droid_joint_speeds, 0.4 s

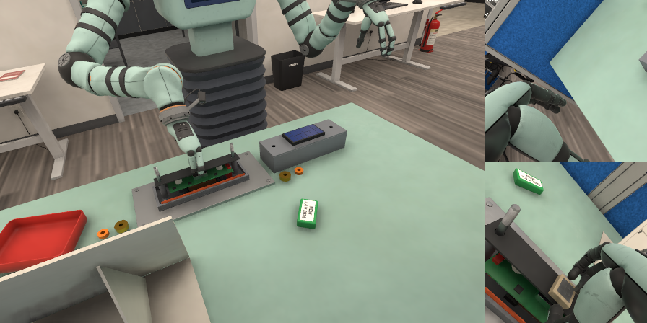R joints 30 45 -39 100 48 -78 70, 502 -232 910, -1 0 -100, 100 0 -1, 23, tips 14 15 90, 14 64 91, 5 37 63. L joints 17 17 18 128 74 -140 54, 414 328 1054, 0 0 -100, -100 0 0, 81, tips 13 10 103, 18 -89 104, 3 -90 105. Torso joints 358. Base. Camera 1010 -301 1293, -75 27 -60, 40 91 -9

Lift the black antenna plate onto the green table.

[0.00, 0.00, 0.00, 0.00, 0.00, 0.00, 0.00, 0.93, 0.000, 0.028, 0.000, 0.003, -0.029, 0.000, 0.000, 0.000, 0.000, 0.00, 0.00, 0.00, 0.00, 0.00, 0.00, 0.00, 0.00, 0.000, 0.000, 0.000, 0.000, 0.000, 0.000, 0.000, 0.000, 0.000, 0.000, 0.000, 0.000, 0.000]
